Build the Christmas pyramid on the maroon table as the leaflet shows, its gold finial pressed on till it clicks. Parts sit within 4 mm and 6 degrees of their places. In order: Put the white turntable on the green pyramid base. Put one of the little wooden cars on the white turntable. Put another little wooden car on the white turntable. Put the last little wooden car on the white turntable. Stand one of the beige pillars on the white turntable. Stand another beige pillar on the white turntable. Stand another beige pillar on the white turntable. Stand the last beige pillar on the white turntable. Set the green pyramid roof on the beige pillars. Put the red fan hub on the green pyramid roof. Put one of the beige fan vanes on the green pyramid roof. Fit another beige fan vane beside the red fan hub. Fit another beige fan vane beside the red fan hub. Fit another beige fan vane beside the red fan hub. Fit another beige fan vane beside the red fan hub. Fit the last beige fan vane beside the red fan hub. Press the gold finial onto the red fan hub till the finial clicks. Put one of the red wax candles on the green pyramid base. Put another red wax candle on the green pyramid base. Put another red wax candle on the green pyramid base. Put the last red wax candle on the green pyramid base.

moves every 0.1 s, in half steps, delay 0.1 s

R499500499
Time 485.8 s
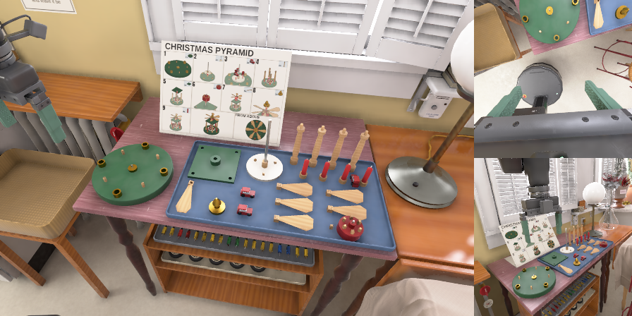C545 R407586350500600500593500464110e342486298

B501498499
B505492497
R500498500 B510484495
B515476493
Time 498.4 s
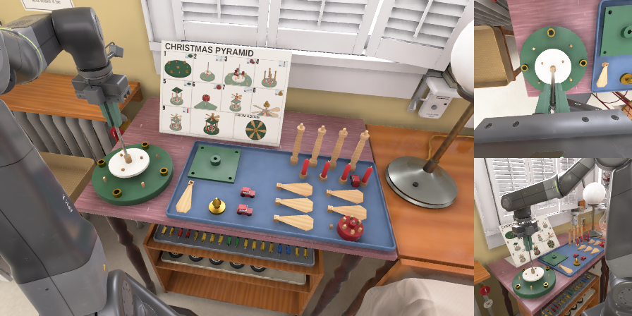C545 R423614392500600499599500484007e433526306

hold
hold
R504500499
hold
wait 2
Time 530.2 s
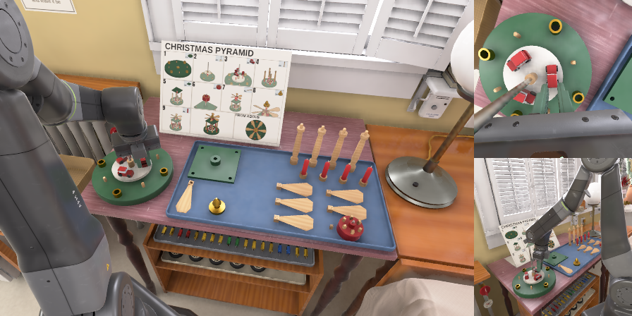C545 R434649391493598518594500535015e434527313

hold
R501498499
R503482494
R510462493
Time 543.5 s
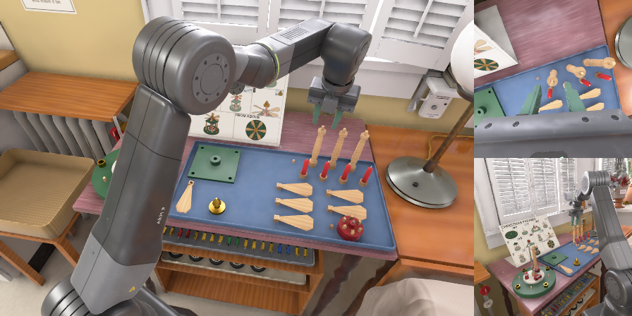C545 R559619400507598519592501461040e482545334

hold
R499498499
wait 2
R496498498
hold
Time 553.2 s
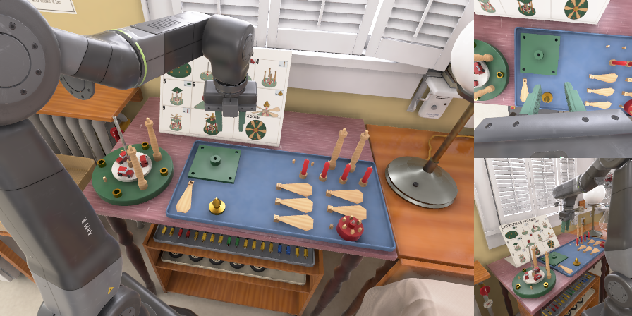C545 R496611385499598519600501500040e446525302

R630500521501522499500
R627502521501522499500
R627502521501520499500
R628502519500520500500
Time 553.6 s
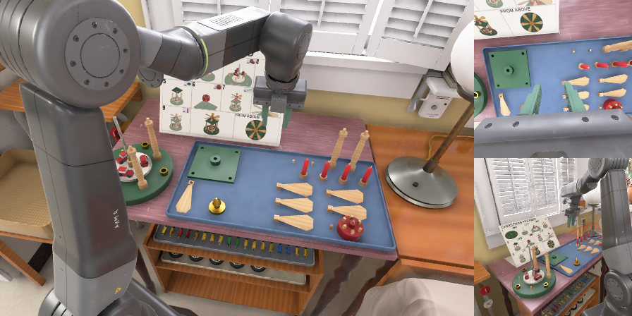C545 R527611390503598519598501483040e459530315

R627500518501522499500
R625502519501522499500
R623504519501520499500
R614512519500518497500
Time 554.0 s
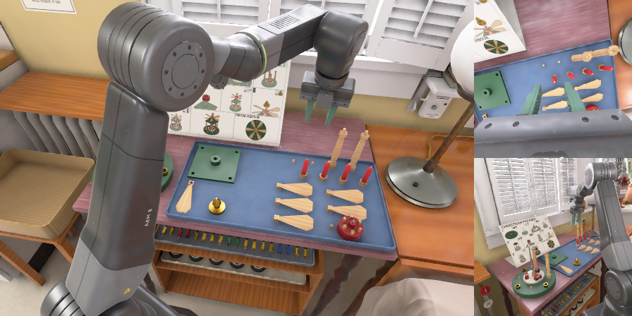C545 R552612394505598519595501469040e476539327

R597520516502516496500
R562530513503510497500
R529532508501504499500
R507520504
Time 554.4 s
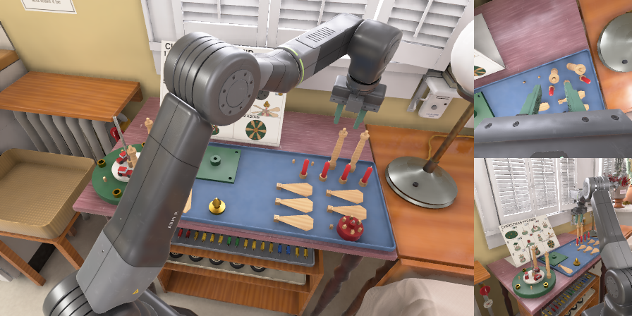C545 R573618398508598519591500459040e490550336

hold
hold
hold
hold
hold
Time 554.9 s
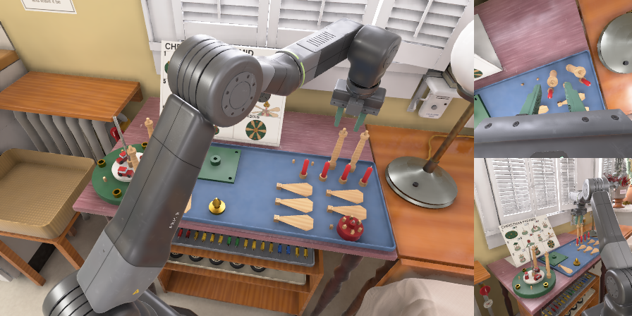C545 R574619398509598519591500459040e491551337

R496498498
hold
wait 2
R499510501
R500524506
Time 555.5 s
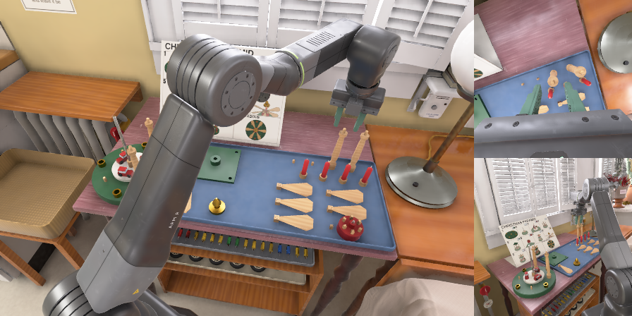C545 R573619398509598519591500459040e491551337

R501536507
R503540509
R501534507
R498524504
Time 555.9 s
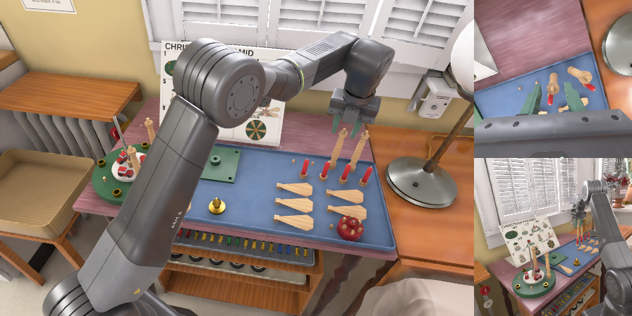C545 R574628400509598519591500459040e492553338

R499510501
hold
R499498499
R499498499500500500476
hold
R497498500
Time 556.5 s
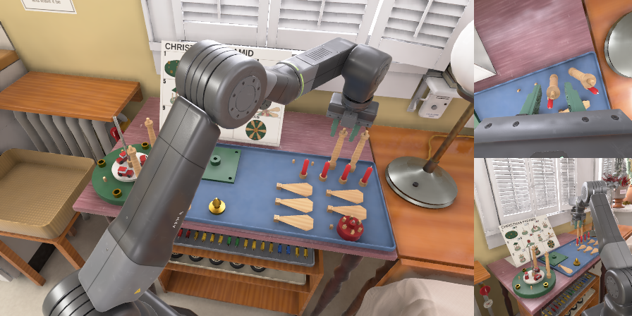C545 R574630400508598519591500459040e493554339

hold
hold
R499498499
hold
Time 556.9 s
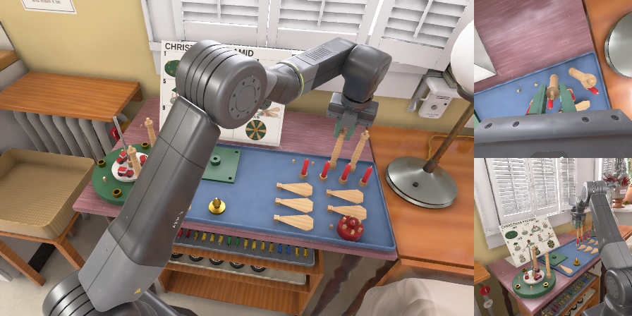C545 R574630401508598519591500459021e493554339

R499498499500502500494
hold
R497498500500500500500
hold
R499494499
R499474499
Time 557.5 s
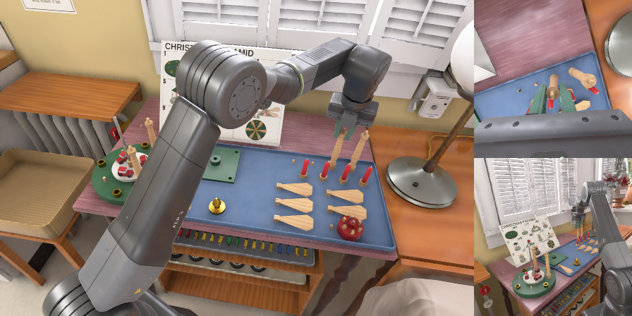C545 R574630401508598519591500458021e493554339

R494454500
R469450502500496500500
R440458507500492500500
R405468513500486500500
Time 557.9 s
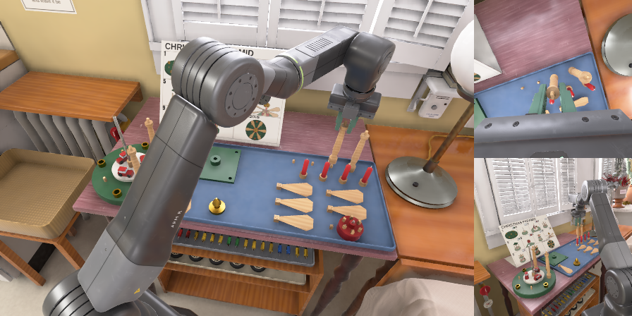C545 R572623401508598519591500459021e491552338

R381478516500484500500
R368486517500482500500
R367490516500482503500
R367492516500482503500
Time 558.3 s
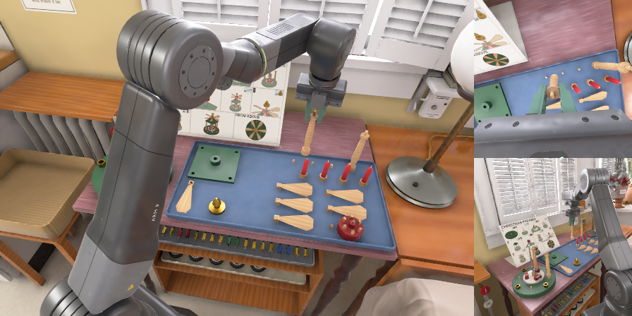C545 R552618404507598520595500468021e476541333

R367492516501482501500
R367492516500482500500
R368492515500482500500
R368492515501480501500
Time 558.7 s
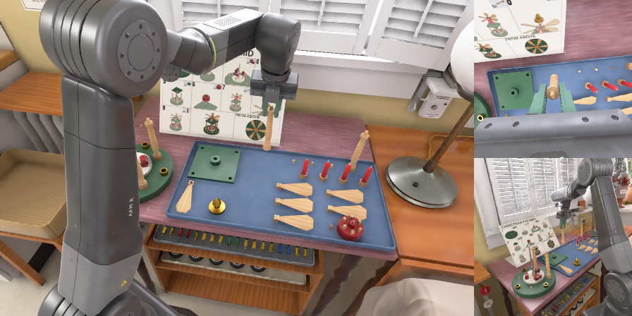C545 R520616408503598521598500483021e461534327

R368492515501480501500
R368492515501482501500
R368492512503482500500
R368492512504482502500
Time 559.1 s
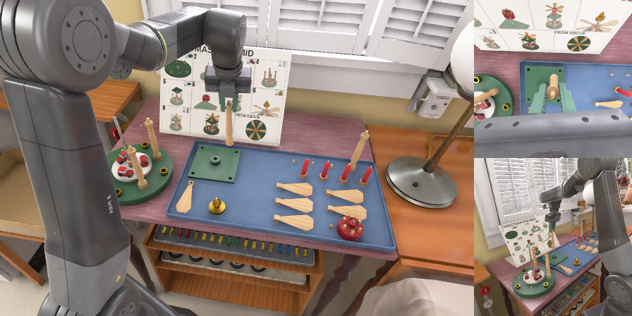C545 R491615412500598521600500497021e449530321

R368492512503482503500
R368494512501482501500
R368494509503482500500
R367494505503480500500
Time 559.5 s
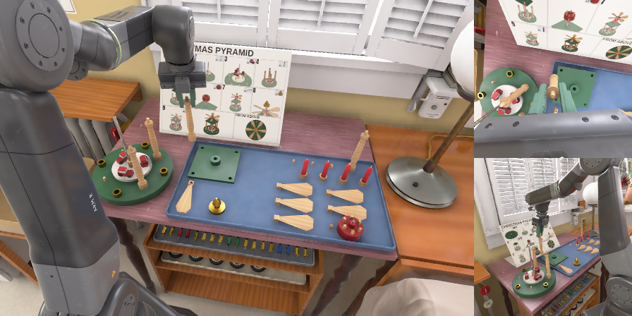C545 R466614414498597523600501509021e441528316

R368494500501480501500
R369496492499482501500
R372500481496482501500
R382508474496482501500
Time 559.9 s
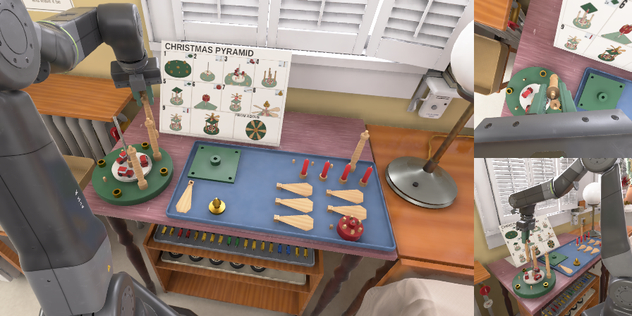C545 R437613415495597523597500523021e435527313

R399516474496486501500
R435526481497492500500
R472534491499496501500
R494524497499498501500
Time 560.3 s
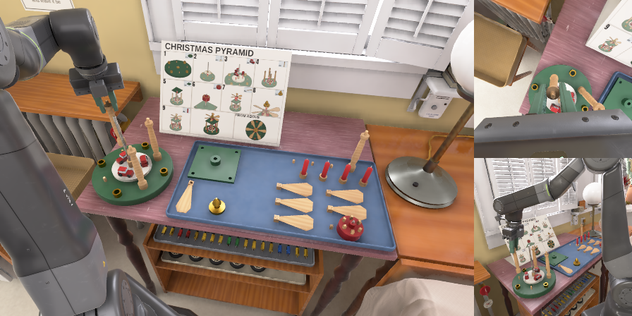C545 R412617410493598520594500534021e430527312

hold
hold
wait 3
R504498499
R506500497
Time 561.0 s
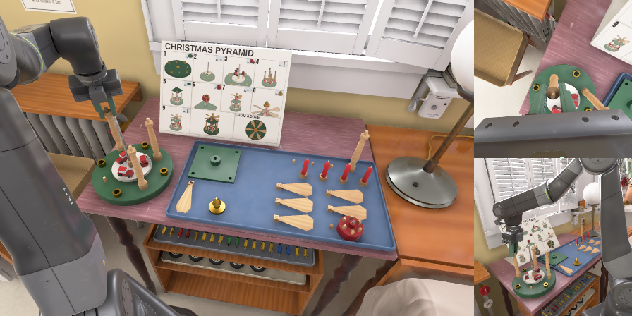C545 R412620410492598519594501535021e430528314

hold
hold
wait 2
R499504499
R499508499
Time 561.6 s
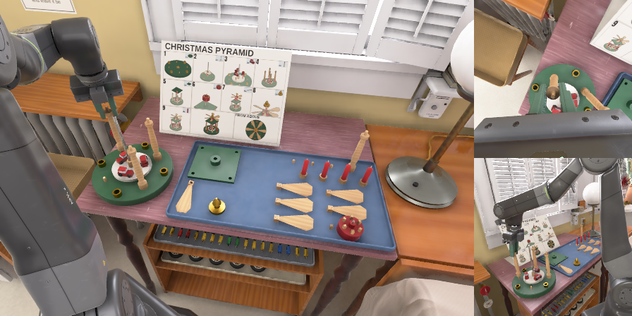C545 R412620409492598519594501535021e430528314

R500510497
R501510499501500501500
R501510499
R501508499
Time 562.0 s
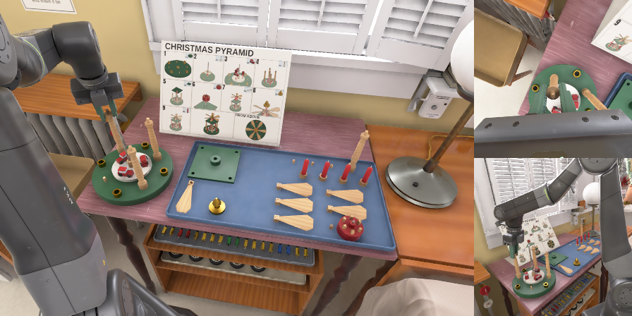C545 R412622409492598519594501535021e429528314

R501508499
R501510499
R500510497
R500508497
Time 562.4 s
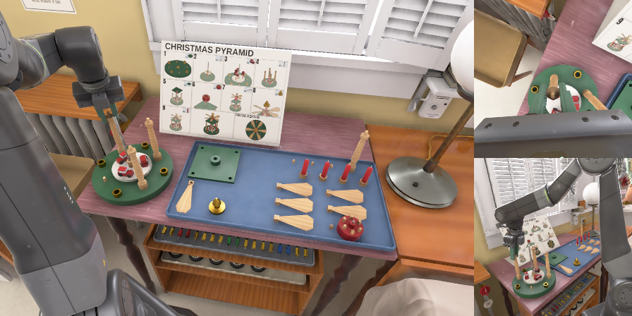C545 R412624409492598519594501535021e429528315

hold
R501500499
hold
hold
R501500499500500500510
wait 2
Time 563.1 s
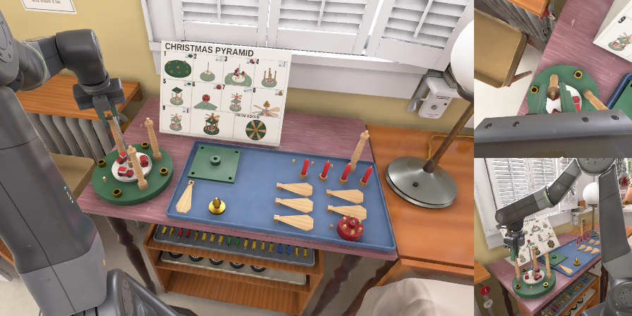C545 R412626409492598519594501535021e429528315

hold
hold
hold
R502488496
R503466492
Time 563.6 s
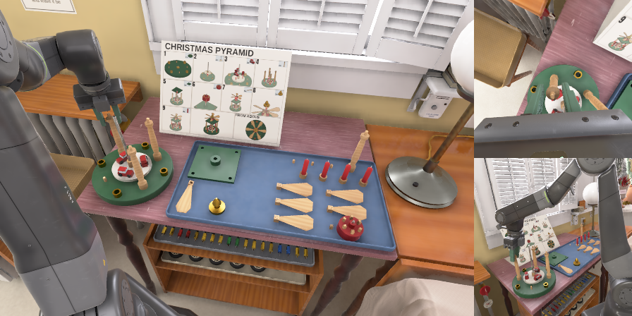C545 R412626409492598519594501535031e429528315

R512448489
R527444488500504500500
R553450489500508500500
R589462490499512499500
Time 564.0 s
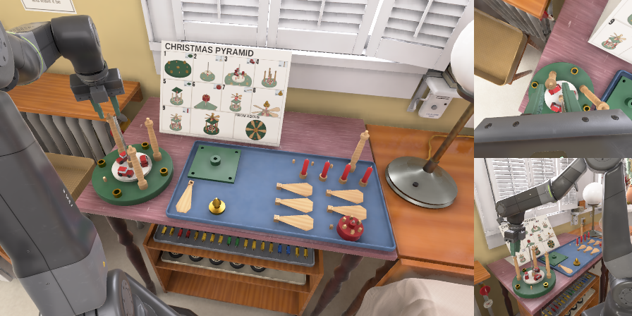C545 R414617408492598519594501534031e431527310

R618474493499518499500
R630484495499520499500
R633492492497520500500
R633496492497520500500
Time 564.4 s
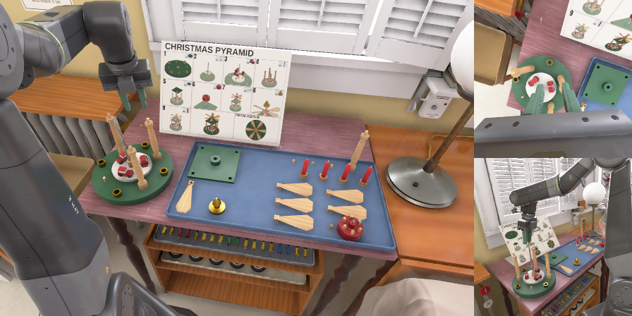C545 R437610406495598519597501522031e436526306

R633500492499520499510
R636502493499522499500
R635502491499522499500
R633500492499520499500
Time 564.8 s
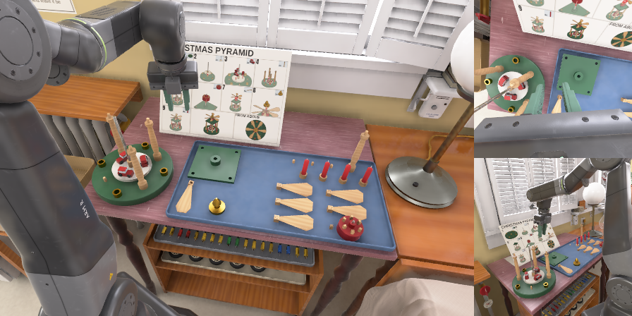C545 R466610405497598519600502507031e441526309

R633500490499520499500
R635502491499522499500
R635502491501522499500
R633502490501520499500
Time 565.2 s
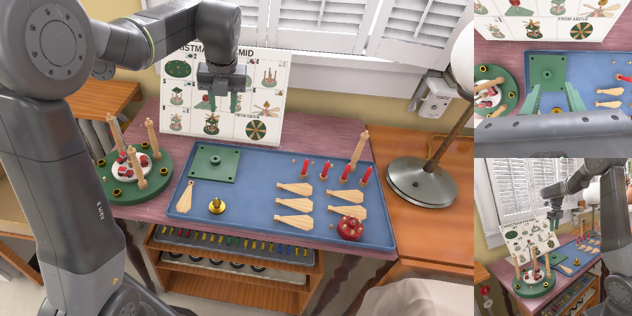C545 R495610403500598518600502492041e449528315

R632500488499520499500
R632502488499520499500
R632502488500520497500
R632502488501520499500
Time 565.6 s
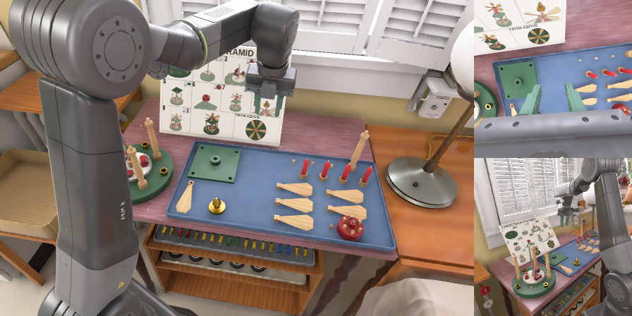C545 R524611401502598517597502477041e461533323

R631500487501520499500
R631502487500522497500
R631502487502522496500
R631504487503520497500
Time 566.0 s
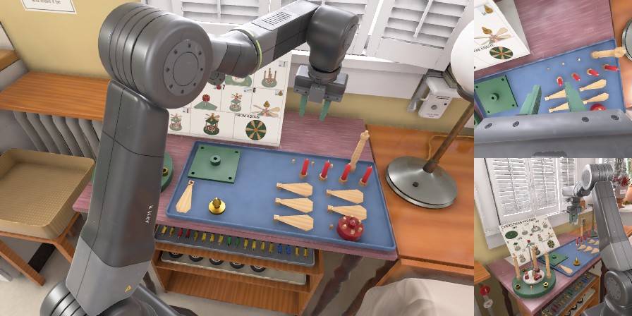C545 R552611398506598517593501462041e477541331

R625508487503520497500
R616516489503518497500
R592524493502514496500
R554532499500508497500
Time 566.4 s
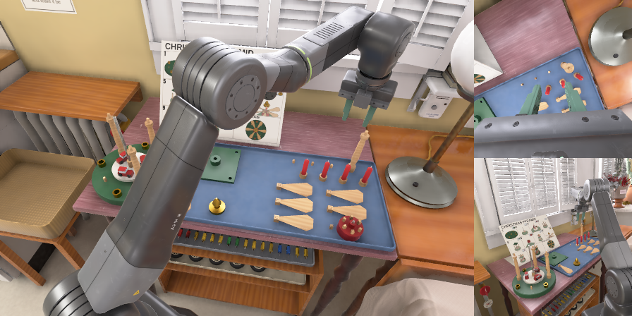C545 R580614396510598518586501449041e495554337

R523528503
R506514503
R497502500
hold
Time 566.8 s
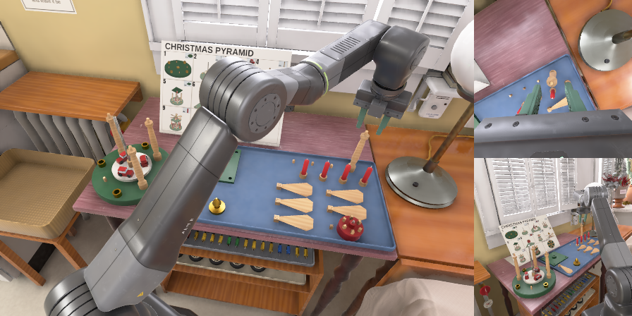C545 R588619396511598517584500446041e501560339

hold
hold
hold
R494498500
R493498501
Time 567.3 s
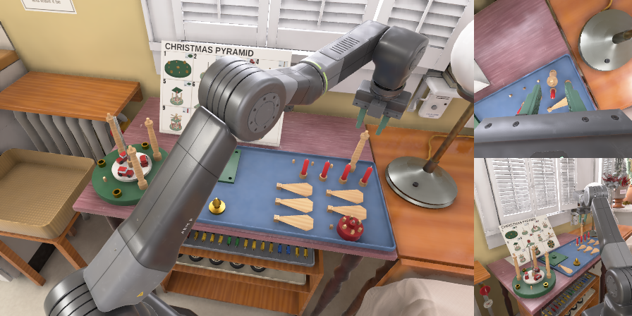C545 R588619396511598517584500446041e500560339

hold
hold
R501510501500502500500
R504524504
